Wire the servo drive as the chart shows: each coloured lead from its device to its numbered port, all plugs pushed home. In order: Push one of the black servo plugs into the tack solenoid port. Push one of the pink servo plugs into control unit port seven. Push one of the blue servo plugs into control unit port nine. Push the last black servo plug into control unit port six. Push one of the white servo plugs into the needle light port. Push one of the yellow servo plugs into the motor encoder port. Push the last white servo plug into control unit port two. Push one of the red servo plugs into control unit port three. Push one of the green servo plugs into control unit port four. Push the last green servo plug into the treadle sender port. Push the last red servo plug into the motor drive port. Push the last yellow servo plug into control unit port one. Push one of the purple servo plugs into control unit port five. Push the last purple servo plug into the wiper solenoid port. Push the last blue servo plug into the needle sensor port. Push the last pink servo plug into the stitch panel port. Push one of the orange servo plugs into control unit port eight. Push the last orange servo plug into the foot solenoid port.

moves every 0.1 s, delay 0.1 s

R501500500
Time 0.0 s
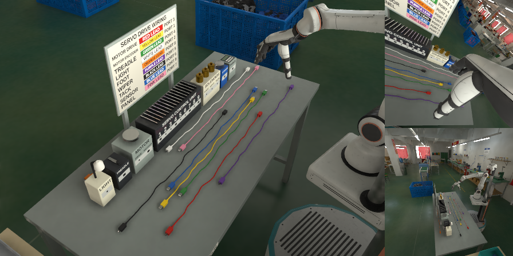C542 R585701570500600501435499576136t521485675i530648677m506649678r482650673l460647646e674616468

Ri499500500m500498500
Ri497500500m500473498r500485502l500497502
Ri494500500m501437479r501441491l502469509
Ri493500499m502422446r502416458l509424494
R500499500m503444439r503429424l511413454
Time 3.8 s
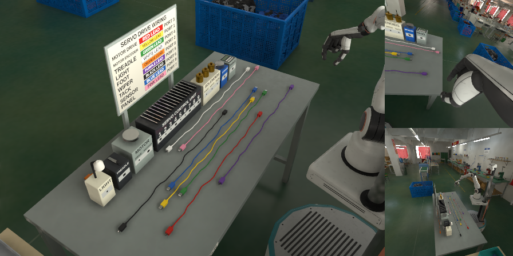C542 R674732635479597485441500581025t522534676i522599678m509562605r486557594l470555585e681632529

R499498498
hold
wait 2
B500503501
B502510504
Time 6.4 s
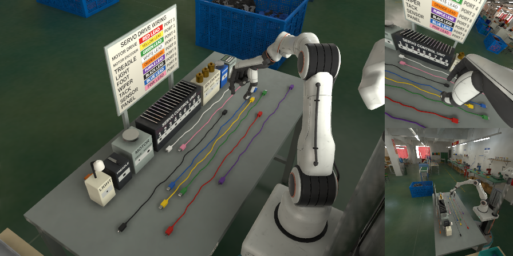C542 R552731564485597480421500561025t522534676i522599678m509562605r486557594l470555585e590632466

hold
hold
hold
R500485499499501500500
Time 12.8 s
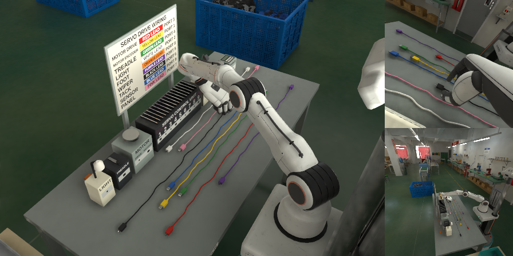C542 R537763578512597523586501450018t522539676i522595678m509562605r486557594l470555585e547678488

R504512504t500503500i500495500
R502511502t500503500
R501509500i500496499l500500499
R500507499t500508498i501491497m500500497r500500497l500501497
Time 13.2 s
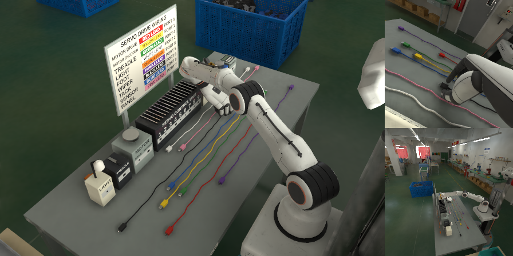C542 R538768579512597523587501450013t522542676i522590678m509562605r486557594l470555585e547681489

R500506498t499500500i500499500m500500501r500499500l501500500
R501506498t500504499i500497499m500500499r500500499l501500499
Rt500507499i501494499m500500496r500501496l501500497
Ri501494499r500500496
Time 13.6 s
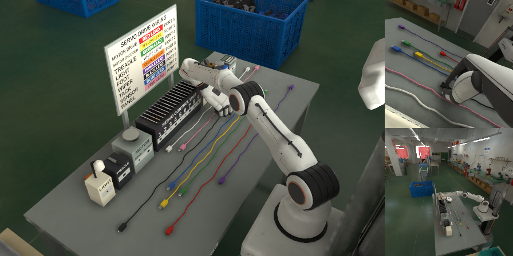C542 R537769580511597524587502450007t522545676i523585677m509562604r486557593l470556583e547681489

Rt500505499i500498499m500500495r500500496l501501496
Rt499500500i499503501m500500496r500500496l501501497
Rt499501500i499501501m500500496l500501497
R503502497t500507499i501494499r500501498
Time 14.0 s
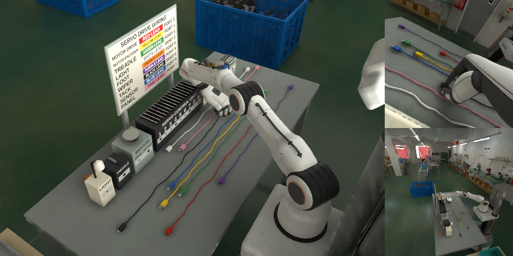C542 R537769580511597524587502450005t523547675i523583677m509562598r486557587l470557578e547681489

R503500496t501515496i502487496m500501497r499502498l500501498
Rt501519494i503485494m500501496r499501497l500501497
R502501498500500499500t500518494i502484494m500500496r500501496
Rm500501496l500501497
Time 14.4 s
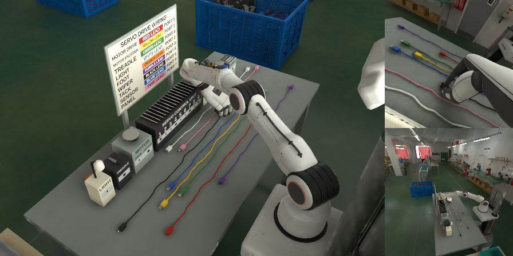C542 R538769579511597523587502450002t523549675i523581677m509563594r486558584l469558576e547680489

Rt501517495m500501497r500501497
Rr499502498
hold
hold
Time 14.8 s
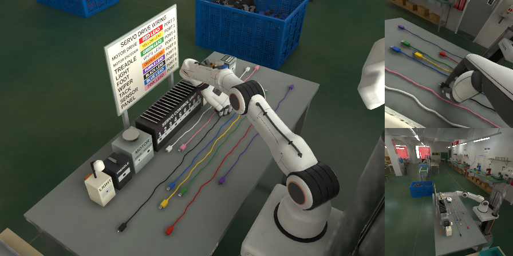C542 R538769579512596524587502450002t522549675i523581677m509564590r485560580l469559573e547680489

R500500498
R500497498
R501485498
R501471499500499500500t501514496i502487496m500500499r500501499l500500499
R502459502499495500500t501511497i502489497
R503457504498491500500t501513496i502486495
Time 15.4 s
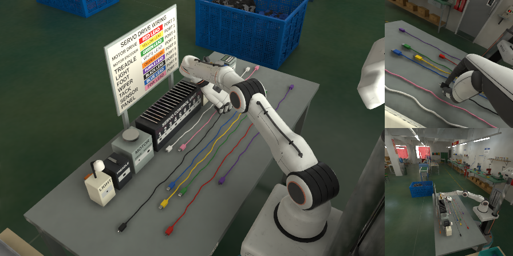C542 R538761579511597523588501452002t522549675i523581677m509564589r486561580l468559572e548674488

R505469507497487500500t502516495i503484494
R506485508497484500500t502517495i503483494
R506495509497483501500t502518495i503483494
R506496510498482501500
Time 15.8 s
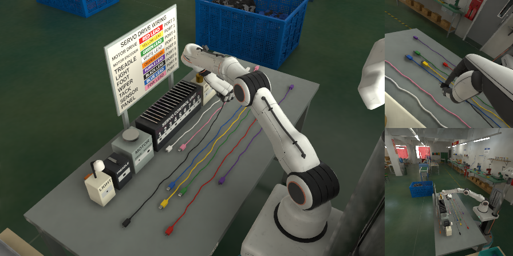C542 R540750583506598521596500471002t522549676i523581677m509564589r486561579l468559572e551666485

R507497510498482502500
R507497510499482502500
R507497511499482502500
R507497511500482503500
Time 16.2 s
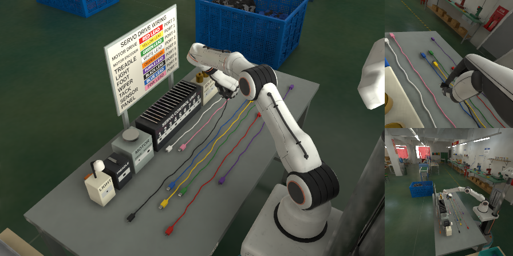C542 R542750588498598518600502499002t522550676i523581677m509564589r486561579l468559572e555658482

R507498511500482503500
R507497511501482503500
R507497512502482503500
R508497512502482503500
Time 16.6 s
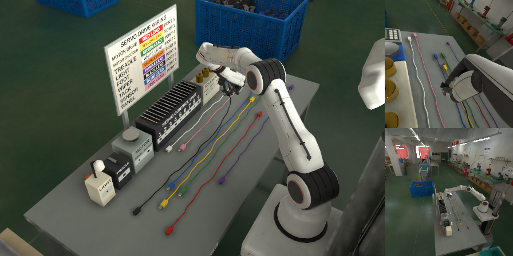C542 R544749593491598516597505523002t522550676i523581677m509564589r486561579l468559572e559653480

R508497512503482504500
R507497512504482504500
R508497512505482503500
R508497513505483503500
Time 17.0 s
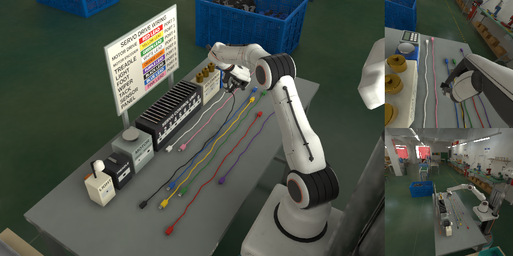C542 R547749599482597515585508552002t522550676i523581677m509564589r486561579l468559572e566646477

R509497513506483504500
R509498513507483504500
R507498513508484503500
R505498514509485503500
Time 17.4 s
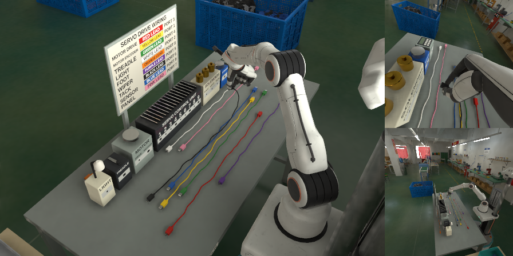C542 R550748605474595516571507570002t522550676i523581677m509564589r486561579l468559572e571643477

R501500514508488502500
R497501513507491502500
R496501508504495501500
hold
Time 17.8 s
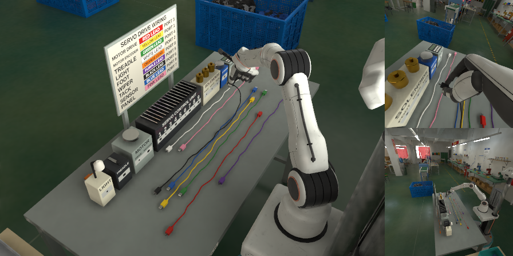C542 R549748611468593520556501583002t522550676i523581677m509564589r486561579l468559572e575644478

Rt503514495i502485494
Rt502508498i501491497r500501499
Rt502506498i501493498
Ri501494498
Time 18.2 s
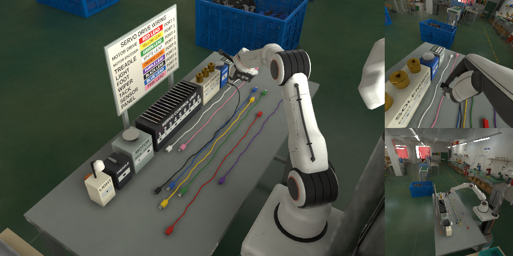C542 R549749612468592521555500584002t523549676i523581677m509564589r486561579l468559572e575644478

hold
Rt500507498
R498501501500500499500
R493505504498500497500
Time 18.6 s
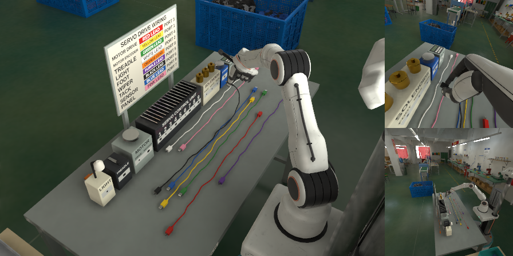C542 R549749612468592521555500584003t523549676i523581677m509564589r486562579l468559572e575645479

R487509508496500495500
R484512511496500493500
R484511511497500494500
R486507508498501496500t500509497i501491497
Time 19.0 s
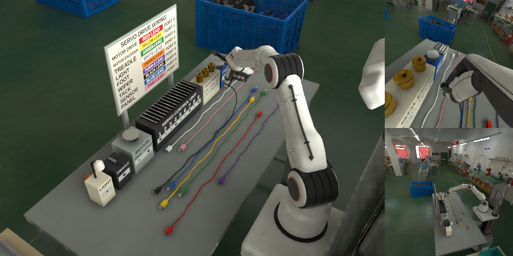C542 R544754616475596516555500584003t523549676i523581677m509564589r486562579l468559572e569653485

R492502505t501511497i502489496
R496499501t500513496i502487495
Rt501515496i503485495
Rt500509498i501492498
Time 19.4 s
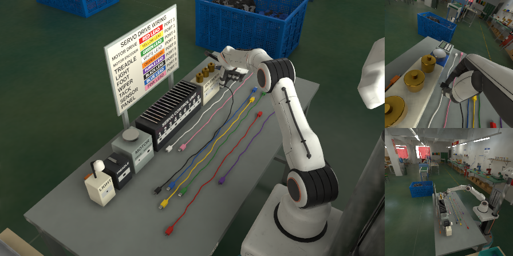C542 R541755618478596515555500583002t523549676i523581677m509564589r486562579l468559572e567656486

R501499499t500507498i501494498
hold
hold
hold
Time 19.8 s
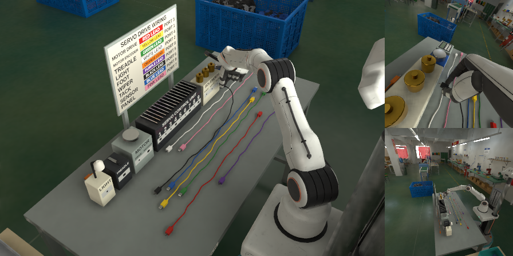C542 R541755618478596515555500583003t523549676i523581677m509564589r486562579l468559572e567656486

hold
R498499499500499500500
R496499499
R496499500
R497499501
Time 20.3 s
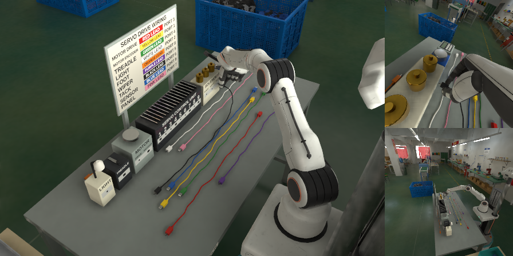C542 R539755618478596515555500584003t523549676i523581677m509564589r486562579l468559572e567657486

R496499501
R496498501
R497498501i501492497
Rt501510498i502489497
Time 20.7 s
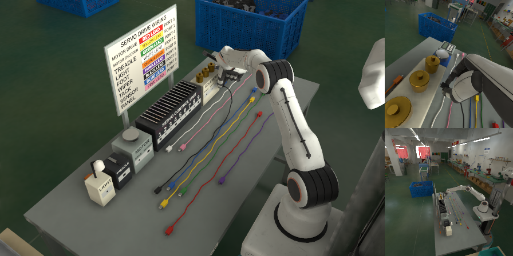C542 R538755619478596515555500584003t522549676i523582677m509564589r486562579l468559572e567658487

Rt502512497i502487496
Rt502514496i502486495
Rt503519494i503481493r500500501
R497498500500501499500t503524491i504476490
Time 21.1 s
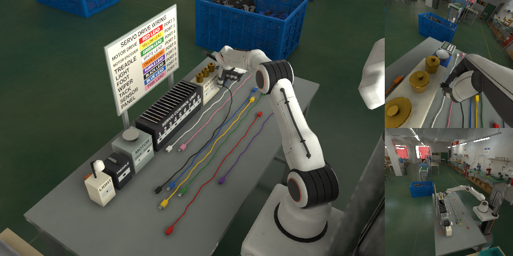C542 R538756620478596515555500584002t522549676i523581677m509564589r486562579l468559572e566658487

R496498500499502498500t504525491i505475490
R495498500499502498500t504525491i505474490
R495498500499502499500i505474489r499500499
R494498500
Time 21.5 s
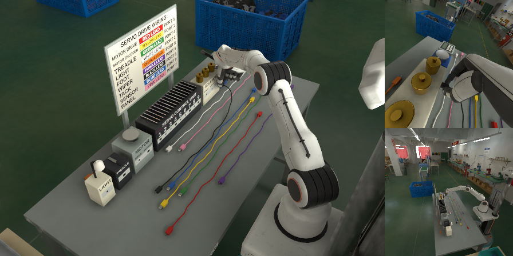C542 R538755620481597514558500581000t522551675i526581678m509564589r486561580l468559572e565661488

R493498501
R493499501501500500500
R493499501
R493499501t507524492i502473489
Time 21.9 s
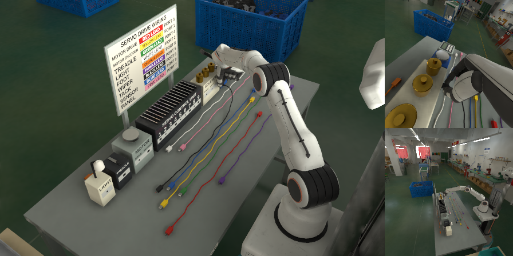C542 R538755620481597514559500581000t520551675i526581678m509564589r485561579l468559572e564661488

R492499501
R492499501
R492499501
R492500501t510523491
R492500501t505524491i503474489
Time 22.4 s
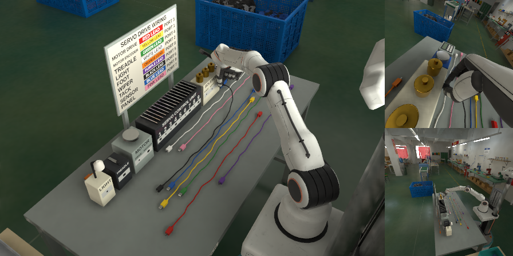C542 R537755621482597514559500581000t518551675i524582678m509564589r485561579l468559572e564662489

hold
hold
R495500499501501501500
R496500497502504502500
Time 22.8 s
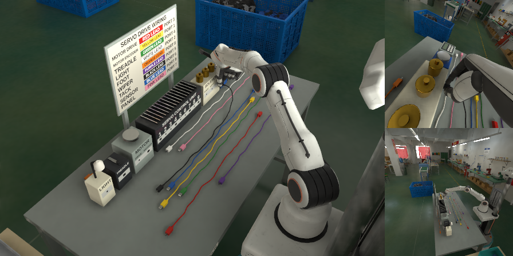C542 R537755621481597514560500580000t516552675i523582678m509564589r485561579l468559572e564662489

R495500497502505503500
R494500498502505503500
R493501500
hold
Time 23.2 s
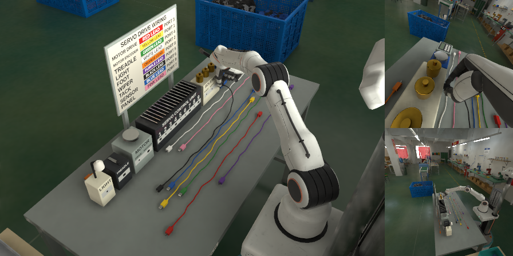C542 R536755621479596518565500576000t516552675i523582678m509564589r485561579l468559572e563661488

R493500500500500500500
R493499500
R493500501
R493500501
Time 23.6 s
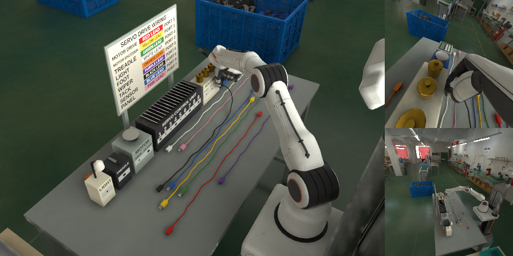C542 R536755621480596518566500575000t516552675i523582678m509564589r485561579l468559572e563662488

R493499501t509524492
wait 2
R496500499t504512496i502486495
R498500497t500500499i500499500
R498500497t500499500i500501500
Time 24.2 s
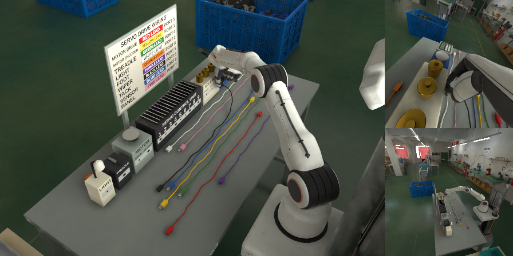C542 R536755621480596518566500576000t516552675i522582678m509564589r485561579l468559572e563662488

R499499498t500498500i500501500
R500494498t500498500i500501499
R500487496t500497500i500501499
R500478492501498499500t502491501i499508499m500498506r500498505l501498505
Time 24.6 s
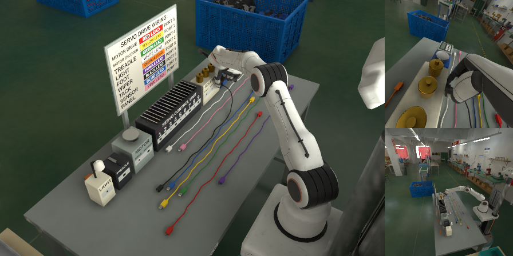C542 R535754621479596518565500576004t516549675i522586678m509564589r485561579l468559572e563660487

R498474487501495498500t504486501i499514500m500499506l501498504
R493478479502490495500t504488501m500499511r501497510l501497508
R488487470503486493500i500506501m499500506r500500506l501499505
R485494467503484493500t502497501m499501506r500501505
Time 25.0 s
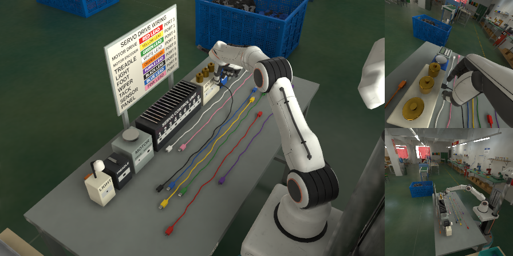C542 R533745614482597519556494583023t520536676i521599678m509562598r486558587l469556578e564648479

R486498468502484495500m500500503r500500503l501500502
R485500467502483496500m500500503l501500502
R485500466502482497500m500500503r500499502l501500502
R485501466502482498500m500500503r500499502l500500503
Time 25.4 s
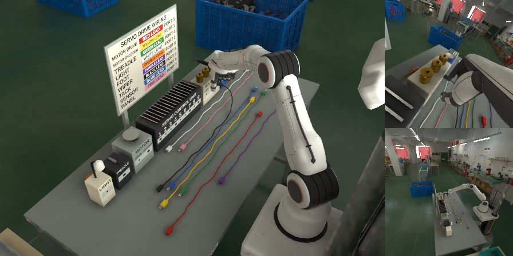C542 R528745602486597519536487592025t521534677i522599678m509562602r486559591l469556581e565641472

R486501467501483499500
R486501466501482500500m500500502r500499502
R486501466500482500500l501500501
R486502466499482501500
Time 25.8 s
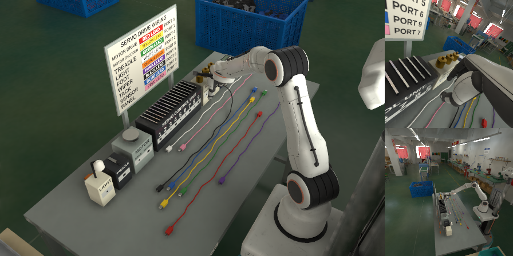C542 R520745585483597518506483598025t521534677i522599678m509562605r486557594l469556584e568631461

R486502467499482501500
R487502467499482501500
R486502467498482502500
R486503466497482503500
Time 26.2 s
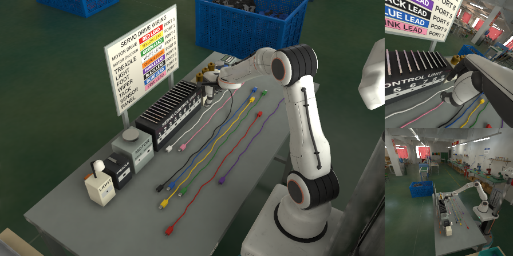C542 R514746571479597512479483596025t521534677i522599678m509562605r486557594l470556585e571627455

R486504467496481502500
R486503469496482501500
R486502470496482501500
R486501471496482501500
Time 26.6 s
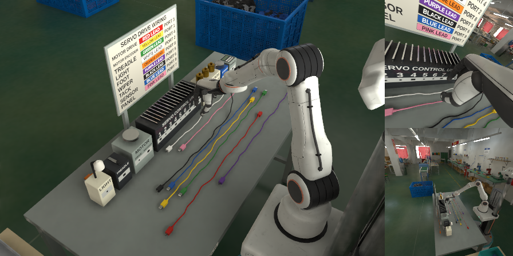C542 R508747558476597503457486589025t521534677i522599678m509562605r486557594l470556585e573626453

R486501471495482501500
R486500473495482500500
R486500474495482499500
R486500475495483499500
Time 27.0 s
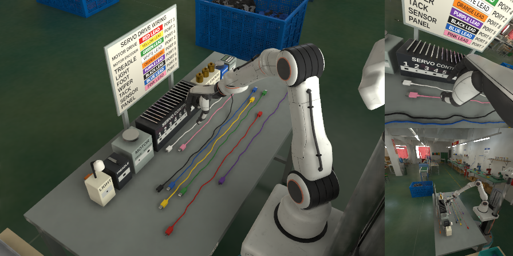C542 R501748544478597491434491575025t521534677i522599678m509562605r486557594l470556585e573626453

R486502476496483499500
R486508476496483498500
R487515477496484497500
R491521485497488498500
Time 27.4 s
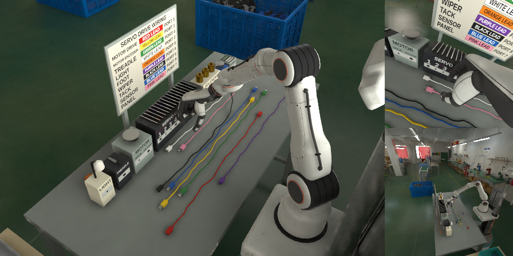C542 R496750532485597481417498556025t521534677i522599678m509562605r486557594l470556585e570627455

R495523493498494500500
R498515498499498500500
hold
R501498500
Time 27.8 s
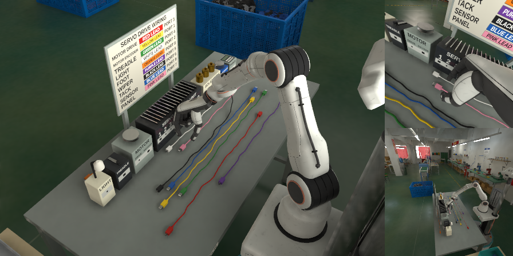C542 R493759527490597476411502545025t521534677i522599678m509562605r486557594l470556585e566632460

hold
hold
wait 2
R501499500
hold
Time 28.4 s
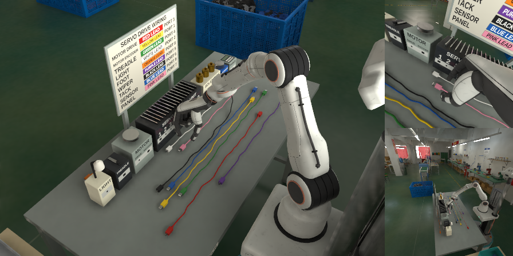C542 R493758528490597476411502546025t521534677i522599678m509562605r486557594l470556585e566632460

hold
hold
R498506495500502501500t500506500i499494500
R495514491501503501500
R495516489501503500500i500493500
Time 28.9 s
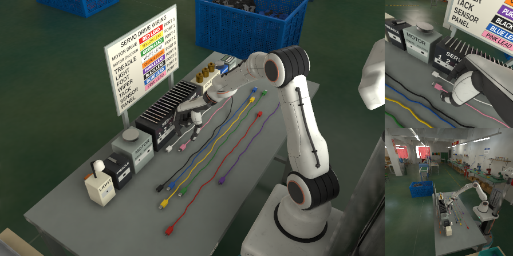C542 R493760526489596476412501547021t521537677i521597679m509562605r486557594l470556585e566632461

R496513491500503500500t500505500i501493500
R498512494t500504500i501493500
R500512498t500504500i500493500
R501508499t500505500i500493500
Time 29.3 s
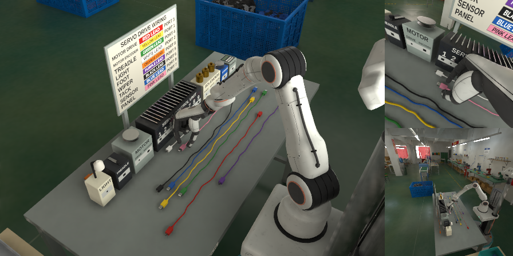C542 R491766524488597477413501550012t521542677i522589679m509562606r486557594l470556585e564633461

R501504500t500505500i501493500
R501503499t500505500i501493500
R500503499t500505500i501493500
Rt500505498i501494498m500500499r500500499l500500499
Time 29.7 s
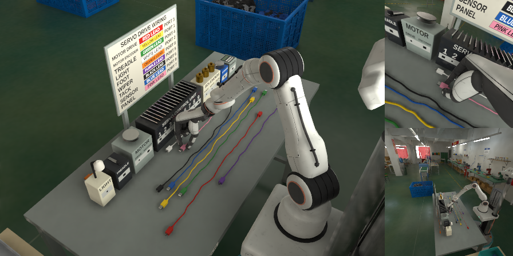C542 R491769524488597477413501550004t522547677i523581679m509562606r486557594l470556585e563634463

R501504498500500500500t501513496i502488495m500500496r500500496l500500497
Rt501521492i503480491m500499495l501500496
Rt502522493i504479492m500500495r500500496l501501496
Ri504479492m500500495r500500496l501501496
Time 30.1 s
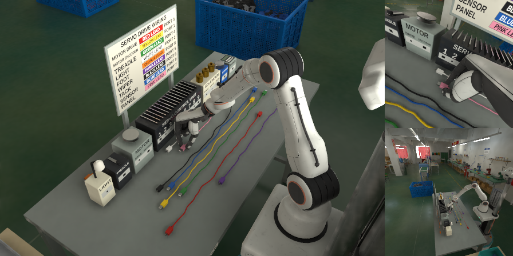C542 R491769524487597477413501550002t522548676i523580678m509562602r486557591l470556582e563634463

R501501499m500500496r500500496
R500497498m500500496r500501496l501501497
R499486497m500500496r500501496l500501497
R498471496t502518494i502482493m500500496r500501496l500501497
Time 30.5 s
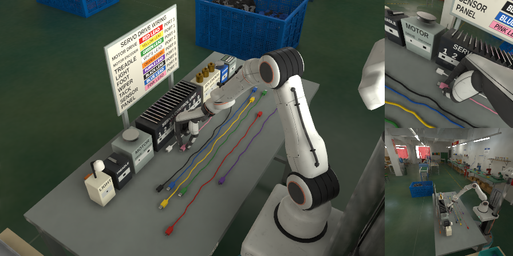C542 R491768524488596477413501550001t521548676i524580678m509562596r486558586l470557577e564633461

R498457495500501501500t502516495i501484494m500500496r500501496l500501497
R499451495500502501500t503518494i502482493m500500496r499501497l500501497
R502458499499508501500t503520494i503480493m500501497r499501497
R506470504499514501500t503522493i504479492m500501497r499502498l500501498
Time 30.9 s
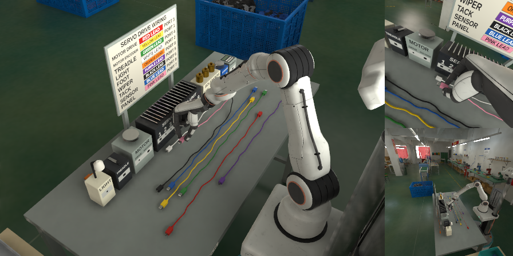C542 R490750522485596478415499553001t521548676i523580678m509562591r486558581l469559573e569625450

R510485508499516502500m500501498
R511494510499517502500t503521493m500501499r500502499
R512500511498518502500
R512501512499518502500
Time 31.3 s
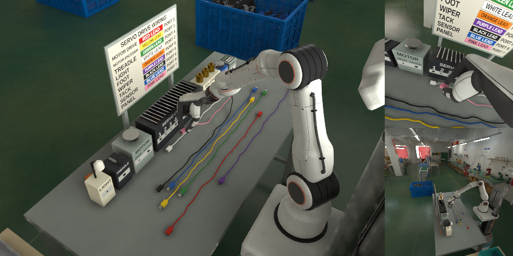C542 R493744525478596480429498570002t521549676i524580679m509564589r486560580l469560572e572623446

R512502512500519502500
R513501511500519501500
R513500511500518501500
R513501512500518501500
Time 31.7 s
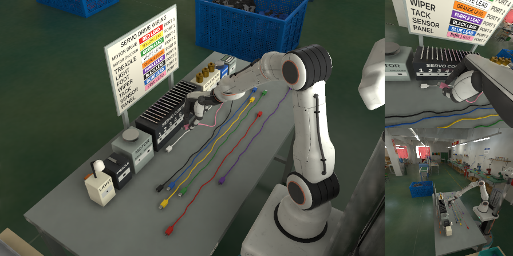C542 R497745531470594486452498587002t521549676i524580679m509564589r486561579l469560572e574621443

R513502512500518501500
R512501512501519501500
R512501512501519500500
R512501512500518500500
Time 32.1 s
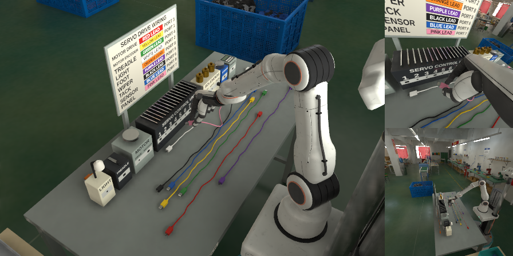C542 R503745538464593496481497598002t521549676i524580679m509564589r486561579l469560572e574621441

R512501512500518501500t504521494
R512501512500518500500
R512501512500518500500
R512501513500519501500
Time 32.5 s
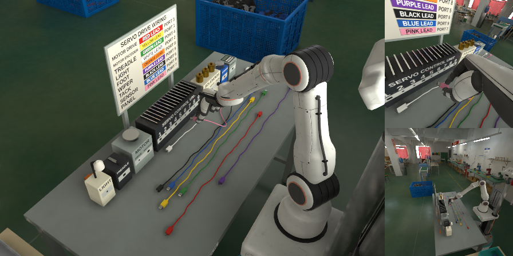C542 R508746544463593505508498600002t522549677i524580679m509564589r486561579l469560572e573621441

R512502513500519501500
R511501513500518500500
R510501513500518500500
R508502514500518500500
